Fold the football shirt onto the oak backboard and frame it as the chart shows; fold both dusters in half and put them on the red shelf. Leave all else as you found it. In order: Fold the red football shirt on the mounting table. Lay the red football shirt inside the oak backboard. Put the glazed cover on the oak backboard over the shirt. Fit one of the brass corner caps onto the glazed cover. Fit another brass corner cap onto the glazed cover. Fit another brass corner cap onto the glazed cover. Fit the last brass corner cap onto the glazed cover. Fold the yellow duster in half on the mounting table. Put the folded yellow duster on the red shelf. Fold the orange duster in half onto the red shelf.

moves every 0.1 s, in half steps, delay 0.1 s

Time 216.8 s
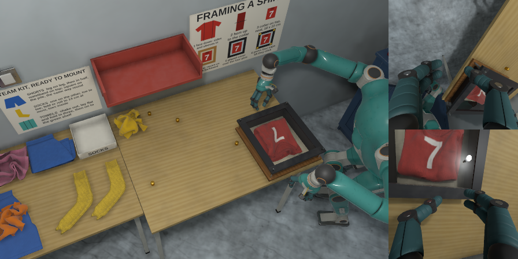C554 R581832535490594468416475452041t500470645i512528646m488528646e644802594 L608831417484597520423475559042t500530646i512471647m488471647e682791373

R502500479511524492500 L472500476492490493500
R502500479511524492500t500504499i500497500m500497499 L473500478492492493500
R504500479511522492500t500500501i500501500m500499499 L473500478494492495500
R504500479511520494500t500500501i500500501 L473498478494492495500
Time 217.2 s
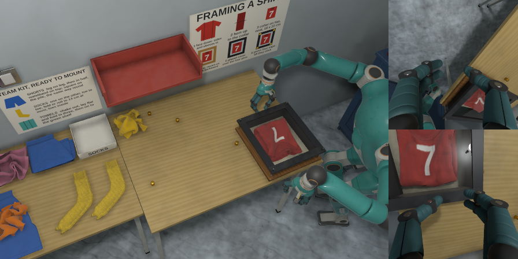C554 R581832531491597476408483465040t500471645i512527646m488528647e642799587 L602831412488598514419482556040t500529646i512472647m488472647e674796375

R504500479511520494500t500500501m500499500 L474500479494492495500
R503500478508520494500m500500501 L474500482494494495500
R504500479508520494500 L476500481494494495500i500501500m500501500
R504500479508518494500 L477500482494494495500
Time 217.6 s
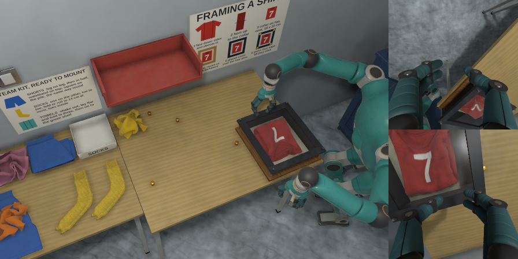C554 R582832526493599486402490480038t500472646i512528647m488527647e641797580 L596831407492599509415489552040t500529646i512472647m488472647e667799378

R504500479508516494500 L476500485495494496500
R504500482506516495500e498484471 L476500485495494496500
R504498482506514495500 L478500484495494496500
R506500481506514495500 L479498486495496496500
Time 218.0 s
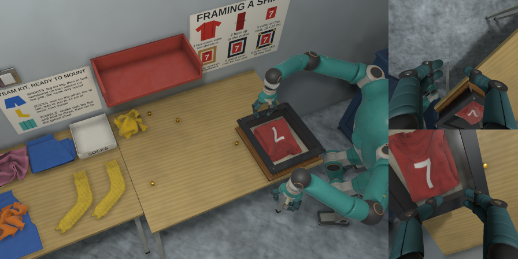C554 R583832522496600492400495493038t500472646i512528647m488527647e640794573 L591831403495600505412493548039t500529646i512473647m488473647e661801381

R504500479506514495500 L479500488496496498500t500499500
R504500482506514495500 L479500488498496497500
R504500482505512496500 L480500487496494495500
R504500482506512498500 L480500487495496496500e483490518
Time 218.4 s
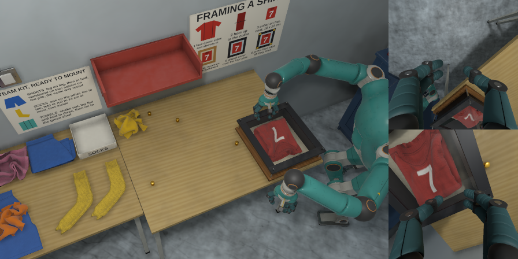C554 R584831518499600497400499503038t500472646i512528647m488527647e640793566 L586831400498600502411497545039t500528646i512473647m488473647e656802385

R505500484506512498500 L482500489496496498500e488488514
R503500490503506498500
L497500500
hold
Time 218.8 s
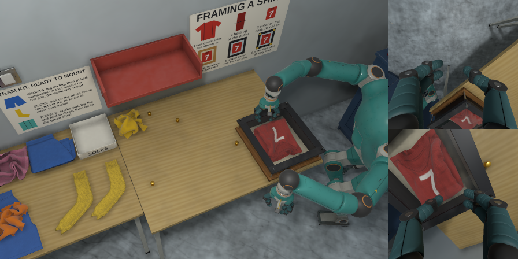C554 R584831515501600500400501509038t500472646i512528647m488527647e640792561 L584831398499600500410499543038t500528646i512473647m488473647e653800388

hold
hold
B500501499
B500503498
B501505497
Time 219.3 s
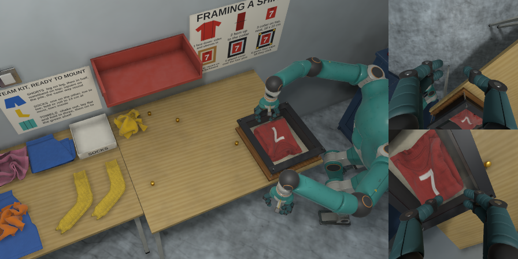C554 R584831516501600499400501509038t500472646i512528647m488527647e640792561 L583831399499600500410499543038t500528646i512473647m488473647e652800388

B501507495
B501508493
B501510492
B501512491
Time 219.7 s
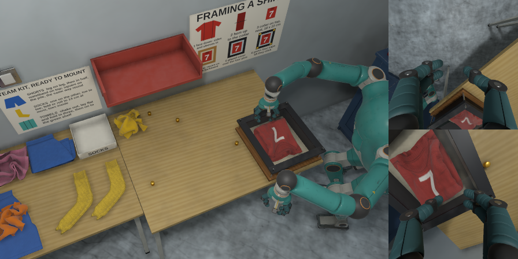C554 R584831515501600499401501511038t500472646i512528647m488527647e640792559 L581831398499600500410499545038t500528646i512473647m488473647e650800387

B501514489
B501516488
B502517487
B502518485
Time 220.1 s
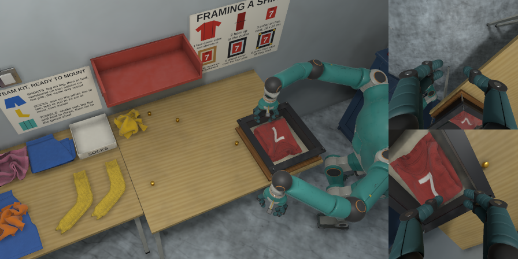C554 R583831514501600499401501514038t500472646i512528647m488527647e641792557 L576831397499600500412499548038t500528646i512473647m488473647e645800384

B502520484
B502522483
B502524482
B503525480
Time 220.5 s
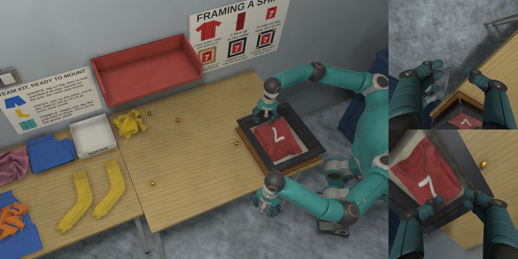C554 R582831513500600499402501519038t500472646i512528647m488527647e642792553 L569831396499600500415499552038t500528646i512473647m488473647e638800380

B503527479
B503528478
B503529477
B503530477
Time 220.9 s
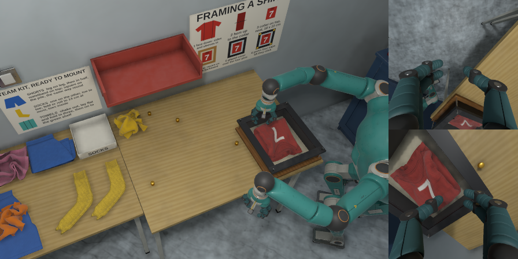C554 R580831511500600499403501526038t500472646i512528647m488527647e643792547 L560831396499600500418499557038t500528646i512473647m488473647e628800375

B503532476
B504533474
B504534473
B504534473
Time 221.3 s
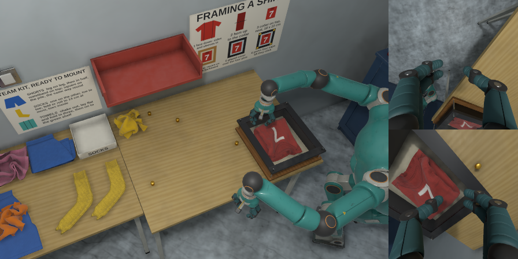C554 R578831509500600499406501533038t500472646i512528647m488527647e643792541 L549831396499600500423499564038t500528646i512473647m488473647e615800370

B504535473
B504537472
B504538471
B504538470
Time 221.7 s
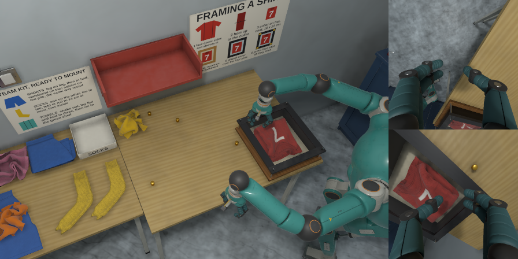C554 R576831508500600499409501541038t500472646i512528647m488527647e643792533 L537831397499600500428499570038t500528646i512473647m488473647e601800366

B504538470
B504539469
B505539469
B505540469
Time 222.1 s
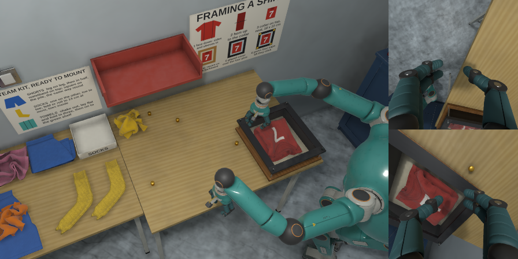C554 R573831506500600499413501549038t500472646i512528647m488527647e643792525 L525831400499600500435499576038t500528646i512473647m488473647e585800362

B505540469
B504540468
B504540469
B505541469
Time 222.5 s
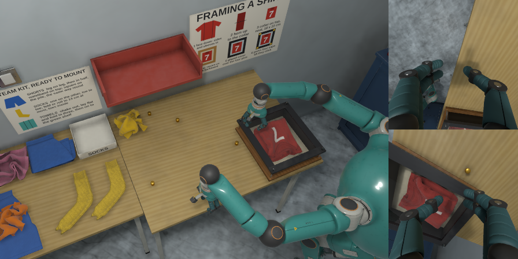C554 R570831505500600499418501557038t500472646i512528647m488527647e641792517 L512831404500600500443499582038t500528646i512473647m488473647e568800361

B505541469
B505540468
B504540468
B504539469
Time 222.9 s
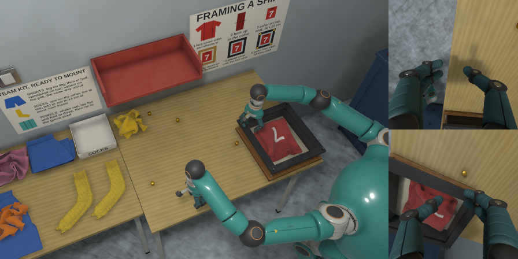C554 R567831504500600499424501565038t500472646i512528647m488527647e639792509 L499831409500600501451499587038t500528646i512473647m488473647e551800360

B504539470
B505539470
B505538470
B504537471
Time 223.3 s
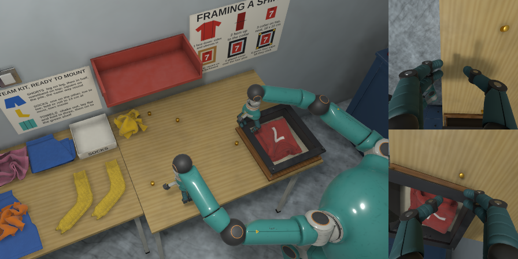C554 R564831503500600499431501572038t500472646i512528647m488527647e636792502 L487831414500600501460499591038t500528646i512473647m488473647e535800362

B504537472
B504536472
B504535472
B504534473
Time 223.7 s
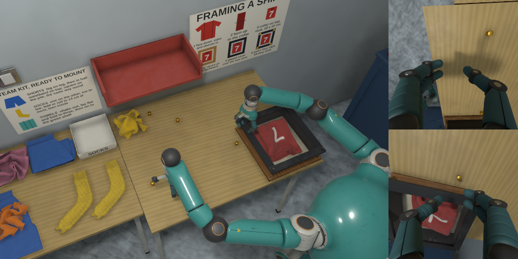C554 R561831502500600499437501578038t500472646i512528647m488527647e633792495 L477831421500600501468499595038t500528646i512473647m488473647e519800364

B503533474
B503532475
B503531476
B503529477
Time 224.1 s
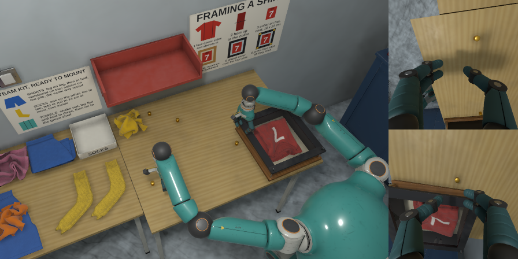C554 R559831502500600499443501582038t500472646i512528647m488527647e629792489 L469831427500600501474499597038t500528646i512473647m488473647e506800368

B503528478
B503527479
B503526481
B503524482
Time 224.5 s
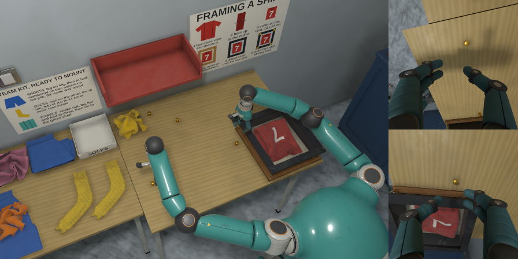C554 R556831502500600499449501586038t500472646i512528647m488527647e626792484 L461831434500600501482499598038t500528646i512473647m488473647e494800372

B502522482
B502521483
B502519485
B502517487
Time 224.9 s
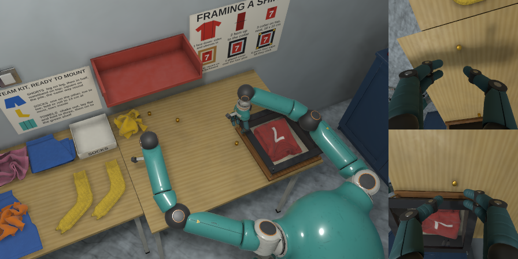C554 R554831502500600499454501589038t500472646i512528647m488527647e623792480 L456831439500600501487499599038t500528646i512473647m488473647e486800375

B501516488
B501514489
B501512490
B501511492
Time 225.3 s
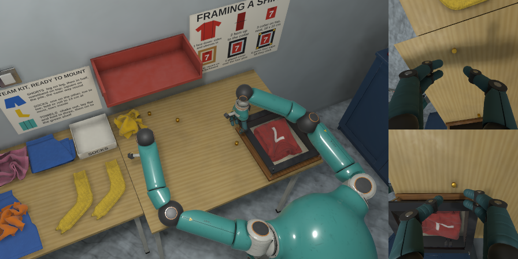C554 R553831502500600499457501590038t500472646i512528647m488527647e621792478 L452831443500600501491499600038t500528646i512473647m488473647e479800378

B501509493
B501507494
B501505496
B500503498
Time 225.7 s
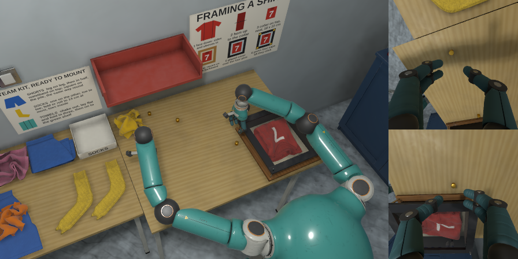C554 R552831502500600499459501591038t500472646i512528647m488527647e619792477 L450831445500600501493499600038t500528646i512473647m488473647e476800380

hold
hold
hold
hold
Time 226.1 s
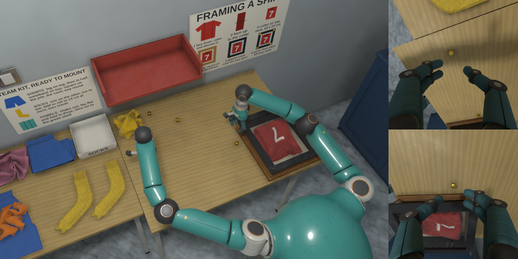C554 R552831502500600499459501591038t500472646i512528647m488527647e619792476 L450831445500600501493499600038t500528646i512473647m488473647e475800380

hold
hold
R501510502 L500510500
R503524500 L500524497
R504534502 L500534497
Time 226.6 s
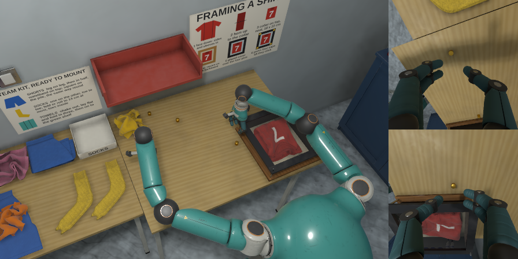C554 R552833502500600499459501591038t500472646i512528647m488527647e619792476 L450832445500600501493499600038t500528646i512473647m488473647e475800380

R505540504 L502540499
R505548504 L502548496
R505554504 L502554496
R505556504 L501556494
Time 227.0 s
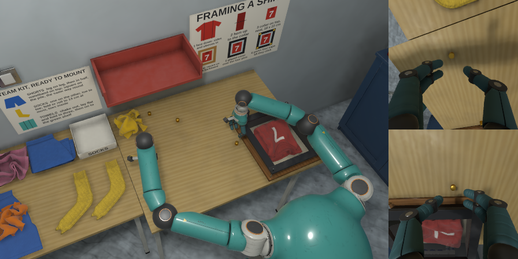C554 R554843503500600499459501591038t500472646i512528647m488527647e622798479 L450842444500600501493499600038t500528646i512473647m488473647e474803377

R505556504 L502556496
R505550504 L502550496499500498500
R505544504 L500544497
R504534502 L500536497
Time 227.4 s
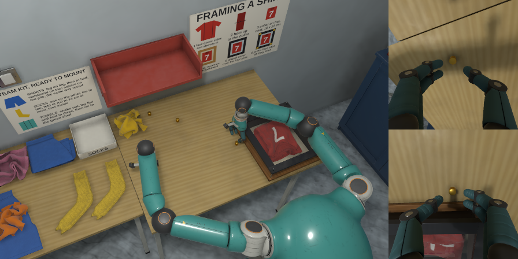C554 R555854504500600499459501591038t500472646i512528647m488527647e624805482 L451853444500600500493500600038t500528646i512473647m488473647e473807374

R501526502e507506502 L500528497
R501514502 L500514497500498500500
R500504500 L500504500
hold
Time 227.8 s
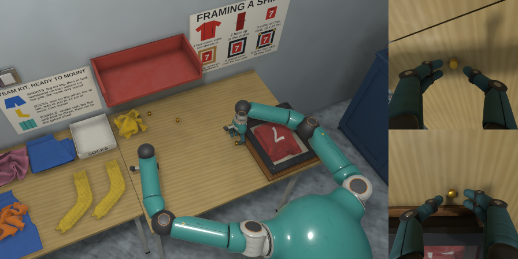C554 R555859504500600499459500591038t500472646i512528647m488527647e625807482 L451858443500600500492500600038t500528646i512473647m488473647e473809373

hold
R500506500t500501500i500499500m500499500 L500504500t500499500i500501500m500501500
R500512500 L500510500
R500516500502500499500t500501500i500498500m500498500 L500516500t500496499i500503499m500503499
R500516500t500501500i500499500m500499500 L500516500t500498500i500503500m500503500
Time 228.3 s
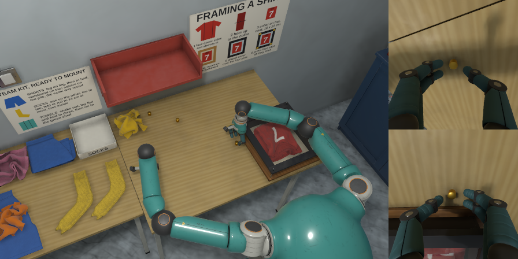C554 R555860504500600499459501591037t500472646i512527647m488527647e626807482 L451859443500600500492500600037t500527646i512473647m488473647e473809373

R502518499t500505499i500497499m500496499 L500518497t500496499m500503499
R502518499501500502500t500503500i500497500m500497500 L500518497t500498500i500502500m500502500
R500516500t500504499i500496499m500496499 L500514500t500497500m500502500
R500512500t500501500i500498500m500499500 L500510500t500494499i500505499m500505500
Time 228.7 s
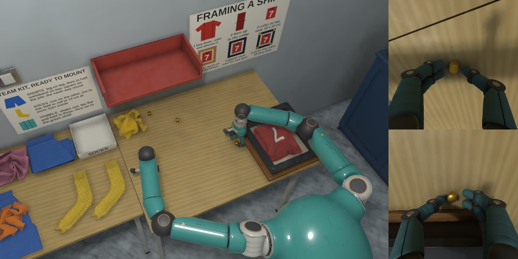C554 R555864504500600500459500591031t500476645i512525646m488524646e626810483 L451863443500600500492500600031t500524645i512476646m488476646e473810372

L500506500t500499500i500501500m500501500
R500502500 Lt500502500
Rt500504500i500497500m500496500 L500500500t500499501i500503501m500503501
Ri500496500 Lt500498500i500502500m500502500
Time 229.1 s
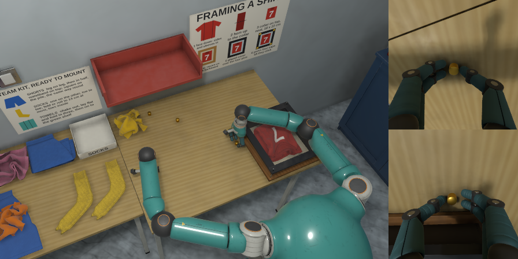C554 R555866504500600501459499591029t500477645i512523646m488523646e626810483 L451865443500600500492500600026t500521645i512478646m488478646e473811372

Rt500501500i500499500m500499500 Lt500489497i500507498m500508498
Rt500505498i500496499m500497499 Lt500498499i500502499m500502499
Rt500501500i500498500m500498500 Lt500493497i500507498m500507498
Rt500504499i500497499m500497499 Lt500504502i500499501m500499501
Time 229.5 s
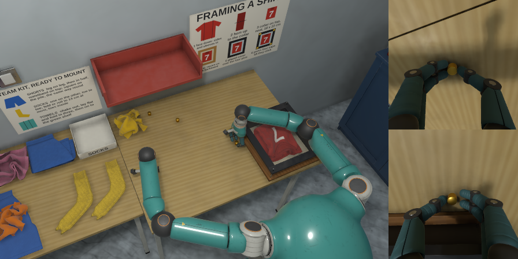C554 R555866504500600501459499591022t500480645i512520646m488520646e626811483 L451865443500600500492500600015t500515643i512483645m488483645e473811372

Rt500508498i500494499m500494499 Lt500499500i500501500m500501500
Rt500499501i500501501m500501501 Lt500498500m500501500
Rt500502500i500498500m500498500 Lt500495499i500503499m500503499
Rt500509496i500493497m500492497 Lt500490497i500507498m500508498
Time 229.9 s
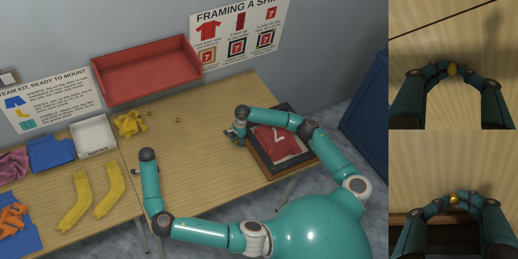C554 R555866504500600501459499591013t500485644i512516646m488516646e626811483 L451865443500600500492500600014t500515644i512484645m488484646e473811372

Rt500517493i500487495m500486495 Lt500487494i500510496m500511496
Rt500512495i500490497m500489497 Lt500493497i500506498m500507497
Rm500489496 Lt500491496i500507498m500509497
Rt500511495m500488495 Lt500490495i500508497m500510496
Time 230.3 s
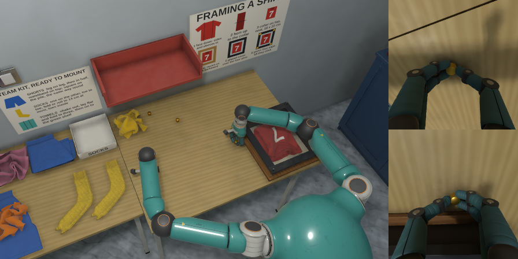C554 R555866504500600501459499591007t500488643i512512644m488514646e626811483 L451865443500600500492500600008t500512643i512487645m488486645e473811372

Rt500513495i500492497m500487495 Lt500488495i500509497m500512496
Li500509497
hold
Li500509497
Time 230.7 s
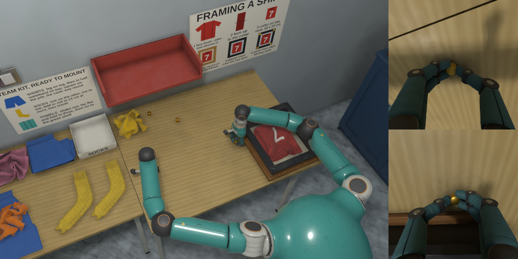C554 R555866504500600501459499591007t500488644i512511645m488514646e626811483 L451865443500600500492500600008t500512643i512487645m488486645e473811372

Rt500513494i500491497m500486495
hold
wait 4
R497482500 L503484500501502502500
R496462498 L508466501
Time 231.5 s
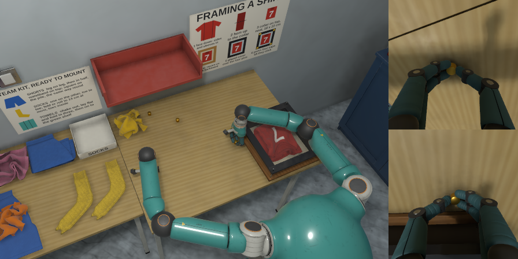C554 R555866504500600501459499591007t500488644i512511645m488514646e626810483 L451865443500600500492500600008t500512643i512488645m488487645e473811372

R496452498 L511458502
R497454500 L514458502
R499456498 L517460502
R499458498499500498500 L521462502
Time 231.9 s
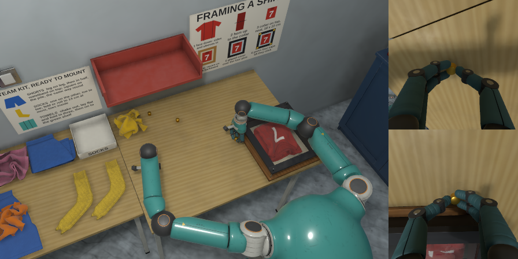C554 R555857504500600501459499591007t500488644i512511645m488514646e625806482 L453857443499600500493499600008t500512643i512488645m488487646e473808372

R502456499 L530460503
R503456498 L540456503
R506452495 L551454504
R508452494e507468500 L559454505
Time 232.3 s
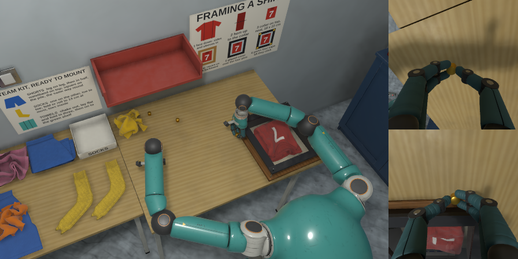C554 R555847503500600500459500591007t500488644i512511645m488514646e624801481 L460848444499600500493499600008t500512643i512488645m488487646e473805372

R510456493 L568458504
R514464492 L575464503
R518476491 L580476507t500487495m500513495
R520488490 L583486507e504492515
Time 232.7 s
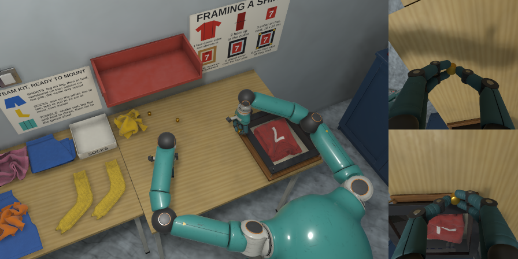C554 R557838502500600500459500591007t500488644i512511645m488514646e626796481 L474839445500600501493499600008t500512643i512488645m488487646e474803373

R524496489 L585492506
R532498489 L588494507500500500500t500486493i500511496m500514494e505494524
R542500489 L593496507t500487494i500510496m500513495e508488531
R550498487 L596496508e511488537
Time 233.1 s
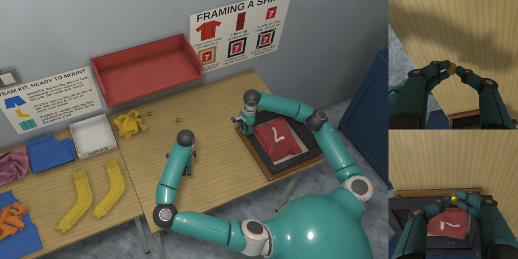C554 R561836499500600500459500591007t500488644i512511645m488514646e632795483 L491836446500600501493499600008t500512644i512488645m488487646e475802378

R560498487e563498517 L599496508e514488545
R566498488e572482513 L600496507e517486550
R573500487e578484511 L600496507e522490556
R579498485t500515493i500489496m500484493e582490509 L599498508e526488558
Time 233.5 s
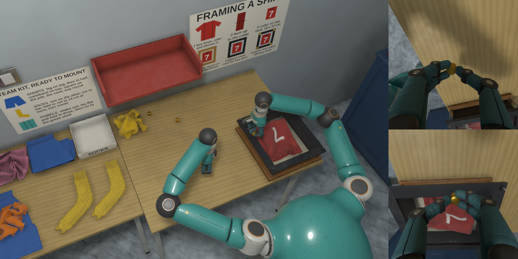C554 R575836496500600500459500591007t500488644i512511645m488514646e646794487 L515836448499600500493499600008t500512644i512488645m488487646e478799387

R586500485t500513494i500491496m500485494 L599498508e529480558
R589498485t500514493i500490496 L598496507500500500500e537476562
R592500486t500517492i500489495m500483493 L595498506e540482563
R593500487t500516493i500490496m500484493 L592500506
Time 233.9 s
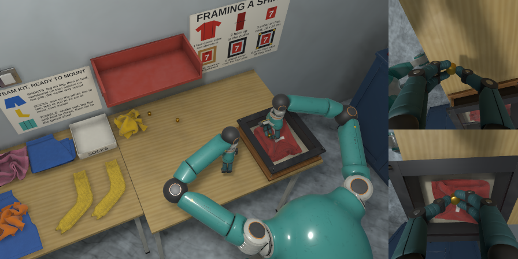C554 R593835493500600500459500591007t500488644i512511645m488514646e665793488 L537835450499600500493499600008t500512644i512488645m488487646e484795400

R592498489t500517492i500489495m500483493 L588498507
R593500487t500515493i500490496m500484493 L585498506
R590500487t500513494i500492497m500486494 L580498507
R586500488 L575500506
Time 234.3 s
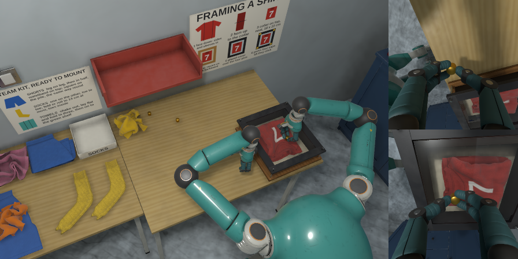C554 R614835489500600500459500591006t500488644i512510645m488514646e686793484 L557835451499600500493500600008t500512644i512488645m488487646e494793414

R582500489 L569500505
R577500489 L565500506
R573498490 L559500505
R570500490 L556498505
